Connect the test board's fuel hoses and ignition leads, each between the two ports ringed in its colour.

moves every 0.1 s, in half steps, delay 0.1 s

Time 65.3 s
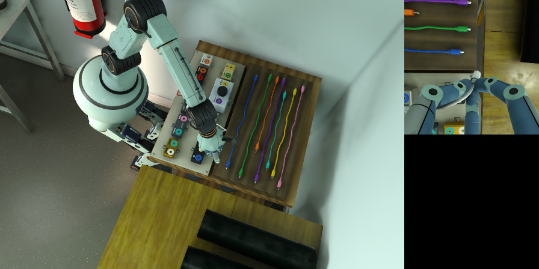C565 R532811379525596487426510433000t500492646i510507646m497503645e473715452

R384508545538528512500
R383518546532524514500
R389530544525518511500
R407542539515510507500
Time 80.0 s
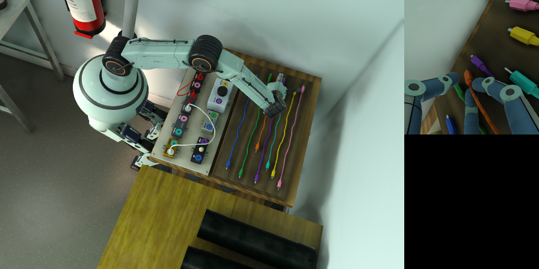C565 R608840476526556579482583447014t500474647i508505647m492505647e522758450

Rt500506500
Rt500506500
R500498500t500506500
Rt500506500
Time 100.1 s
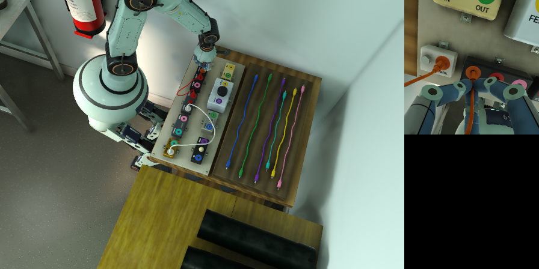C565 R526834494499600508445506416000t500492646i509507645m495503645e468710471

R503506500489500498500
R500510500
R500514500t500505498
R499516498
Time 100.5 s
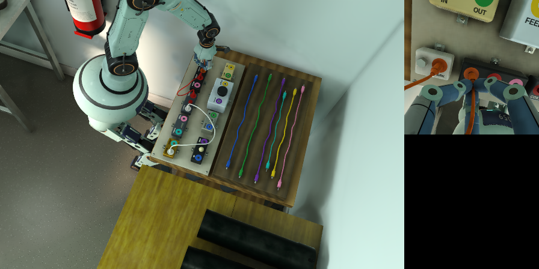C565 R526835494500600500446500416000t500493646i509507645m496503645e469710472

R499518498t500506497i493495497m505496497
R499522498t500507497m506496497
R499524498i491494496
R499524498t500509496i490492495m506496497
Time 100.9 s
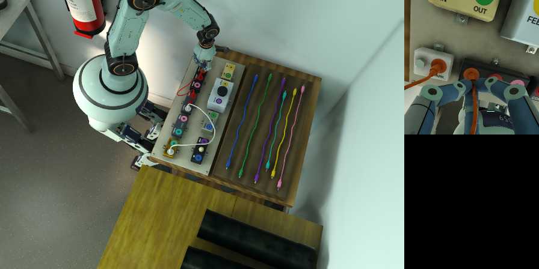C565 R526836494501600500445500416000t500492646i510507646m497502643e469710472

R498528497i489492494m507496497
R498532497
hold
R502522496
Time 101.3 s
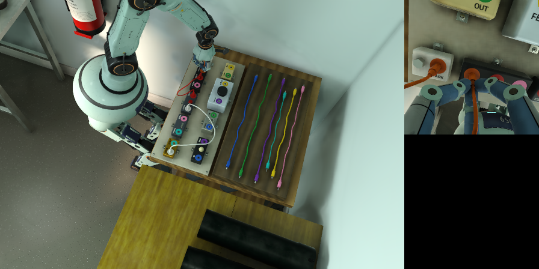C565 R525837494501600500445501416000t500492646i509507646m497501643e470711472

R505510496
R505498496
R505496496i491493495m506497498
R505498496t500508496i493494496m505498498
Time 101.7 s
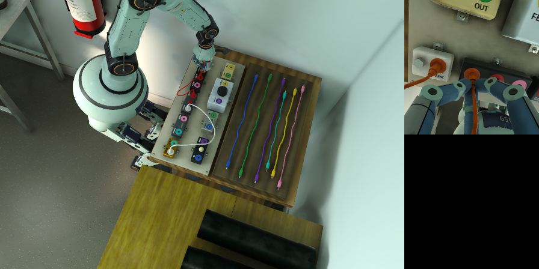C565 R525837494500600500446500416000t500491647i509507646m497501644e470711472

Rt500506497i495495497m503499499
Rt500505498i497496498m502500500
Rt500492500i506503500m490505503
Rt500485498i510506499m488507501
Rt500487497i510506499m490506500
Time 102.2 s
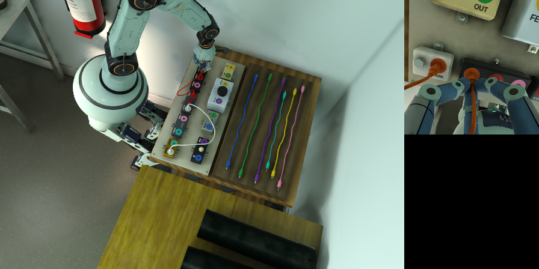C565 R526836494500600500446500416008t500487647i511508646m492504646e470710472

Rt500480500i505502501m492505501
Rt500474501i499498501m497502501
Rt500474501i497497501m500501501
Rt500485500i497497500
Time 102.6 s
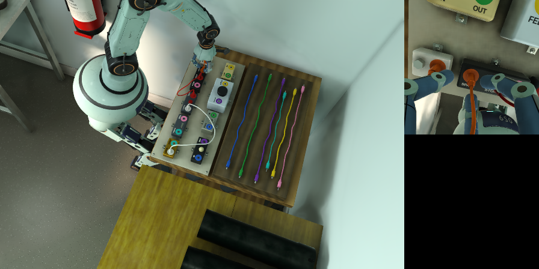C565 R526837494500600500445500416037t500459646i517511646m483509647e470711472

Rt500494500
hold
hold
R504476482
R508448464500496500500
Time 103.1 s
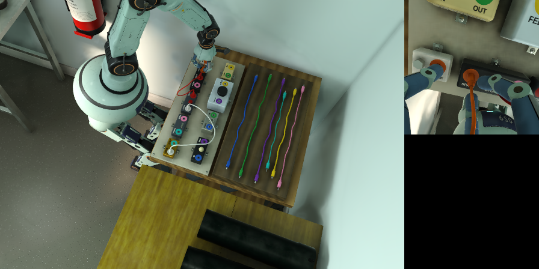C565 R526837494500600500445500416041t500449646i515509646m484509647e470711472

R521424455500488500500
R538412450500482500500
R552416442500476500500
R565428433498472501500
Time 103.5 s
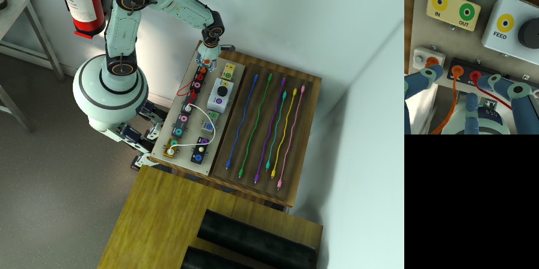C565 R531822485500600501452501412041t500449646i515509646m485509647e461708470

R580450437498478501500
R596470445497484500500
R608486458499490498500
R612496470
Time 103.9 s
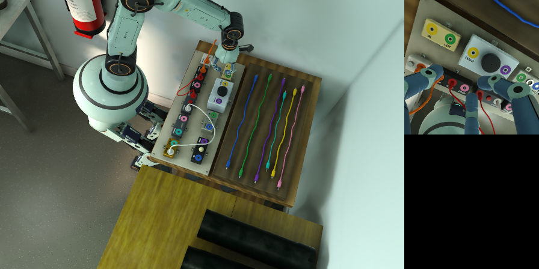C565 R548810471500600500467500405041t500449646i515509646m485509647e469710470

R615500475
R619502477
R615504478499498498500
R617506477
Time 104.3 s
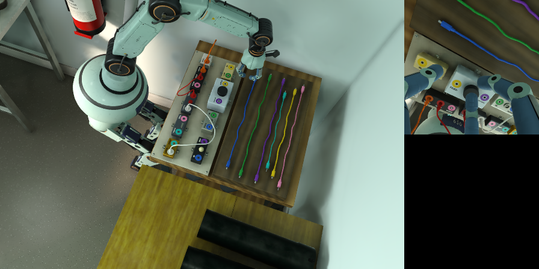C565 R573809466499600501469500405041t500449646i515509646m485509647e490720468

R615518478
R611536478
R596560482500500497500
R583580484
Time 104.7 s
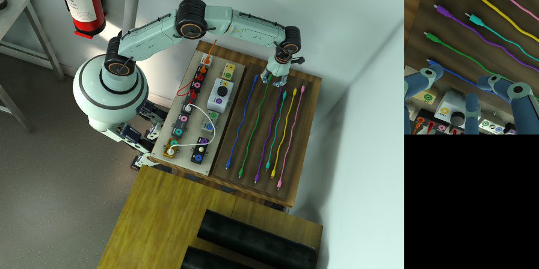C565 R597813461499600500470500405041t500449646i515509646m485509647e512737467

R563582488
R546574491500498497500
R531554495
R522538496
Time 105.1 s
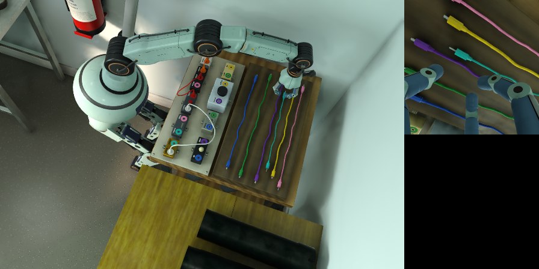C565 R612829458500600501471501404041t500449646i515509646m485509647e526757465

R512522499
R506510501
R503502500500500500500
hold
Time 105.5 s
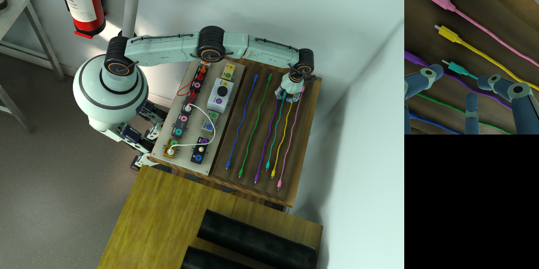C565 R615835457500600501471501404041t500449646i515509646m485509647e528763465

hold
hold
R487500475485500503500
R473502450472500508500
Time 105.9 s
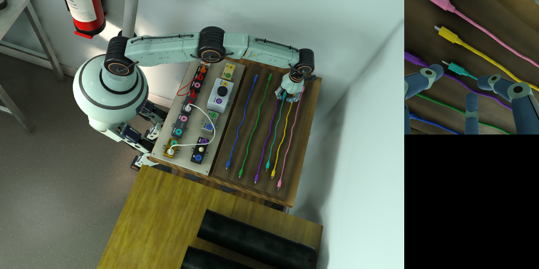C565 R615835457500600500471500404041t500449646i515509646m485509647e529764465

R471502444468500511500
R475504452470500510500
R486510471480500507500
R496514491
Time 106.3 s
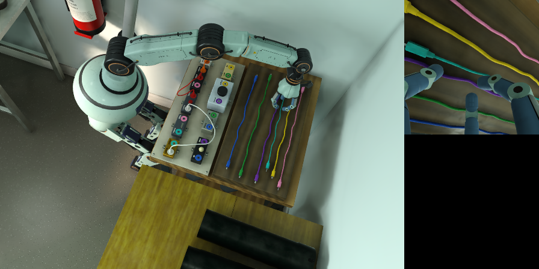C565 R609835445493597478472477407041t500449646i515509646m485509647e527761466

R499520498
R500516500
R498510501
R494504502
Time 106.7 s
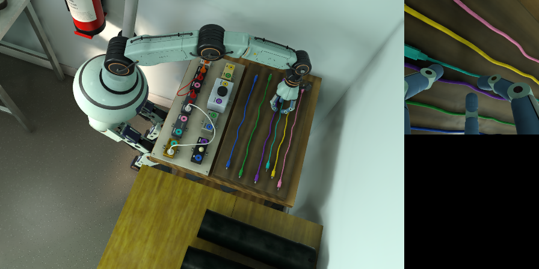C565 R609839444493597477472476407041t500449646i515509646m485509647e528762466

R492500503
R492498503
R492498503
R490500503
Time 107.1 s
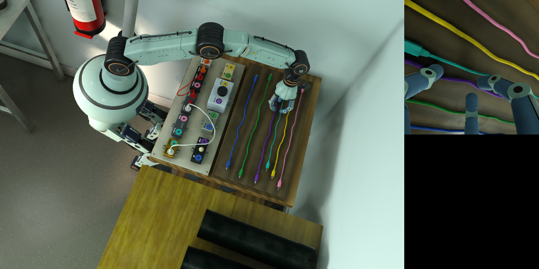C565 R607839445493597477472476407041t500449646i515509646m485509647e527760466

R491498502
R498492501
R506482501502500499500
R511474505504500499500
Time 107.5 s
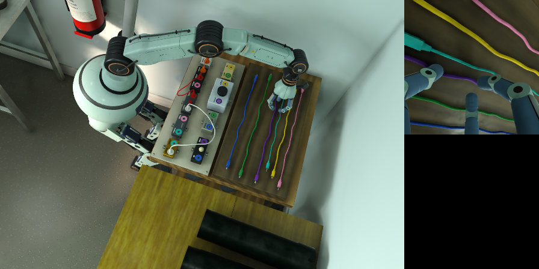C565 R606838445493597477472476407041t500449646i515509646m485509647e526758466

R523478521514500495500
R532490536524500492500
R531498539526500491500
R526504535522500493500
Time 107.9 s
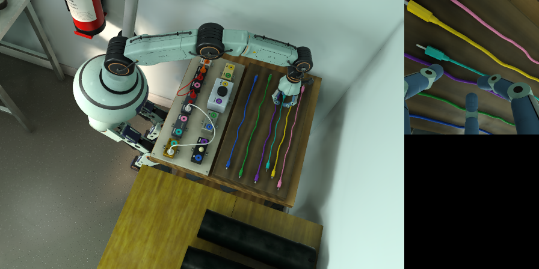C565 R611834451496599489471488405041t500449646i515509646m485509647e527760466

R519502526516500495500
R513504518512500496500
R507502510
R502500503
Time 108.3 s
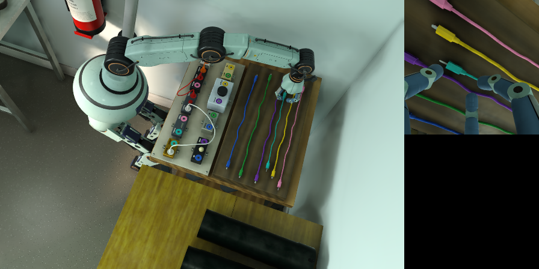C565 R615835457500600500471500404041t500449646i515509646m485509647e529764465

R501500502502500499500
hold
hold
R501514502
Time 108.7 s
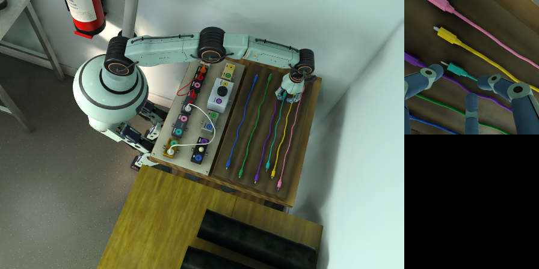C565 R615835457500600501471501404041t500449646i515509646m485509647e529764465

R501526502
R501528502
R500522500
R500516500
